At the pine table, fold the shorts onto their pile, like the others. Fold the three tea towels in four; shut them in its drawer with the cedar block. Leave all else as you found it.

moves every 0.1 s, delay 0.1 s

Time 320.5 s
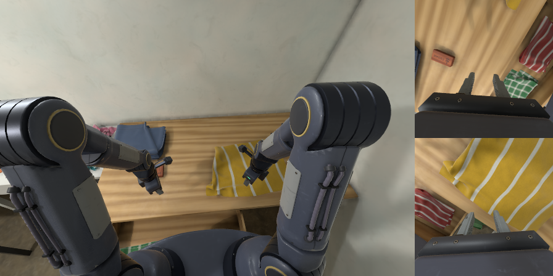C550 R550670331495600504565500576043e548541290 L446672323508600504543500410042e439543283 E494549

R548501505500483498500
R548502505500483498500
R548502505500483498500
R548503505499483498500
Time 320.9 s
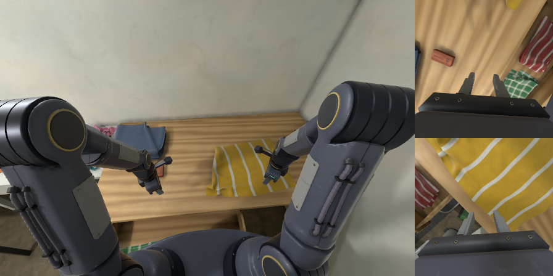C550 R570670333496600503544499590043e561544291 L446672323508600504543500410042e439543283 E494549

R548503506499483498500
R548504506500483498500e519516518
R546506506500484498500
R547507507500484498500
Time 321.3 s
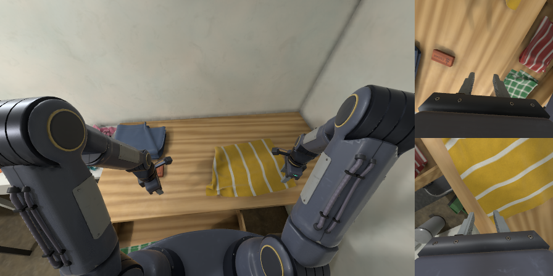C550 R587671335498600501524500597043e568547293 L446672323508600504543500410042e438543283 E494549

R546508506500485499500
R538507505500488499500
R527505503500491499500
R513502501500495499500
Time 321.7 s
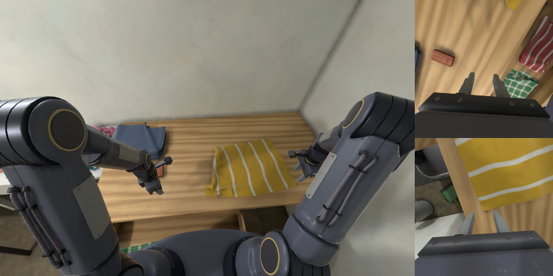C550 R607674338499600500502500600043e578554297 L446672323508600504543500410042e438543283 E494549

R504501499
hold
hold
hold
hold
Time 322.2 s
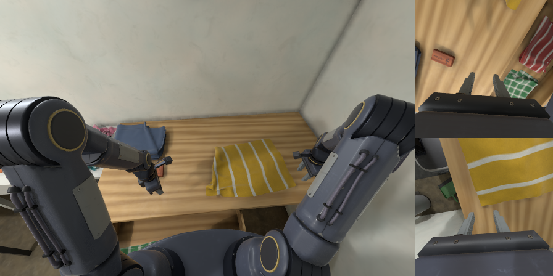C550 R609675339500600500499500600043e579554297 L446672323508600504543500410042e439543283 E494549

R498500499
hold
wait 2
R499500498500499500500 L504501499500501500500
L510501500500502500500
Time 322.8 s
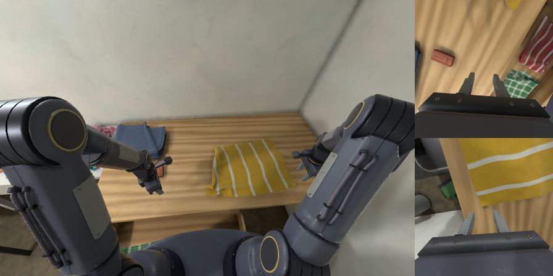C550 R609675339500600500499500600043e579554297 L446672323508600504543500410042e439543283 E494549

R499501498500498500500 L521501501500503500500
R500502499500498501497 L530502503500505499497
R499504499500497501500 L538503504501507499500
R499506500500497501500 L542505504501507499500
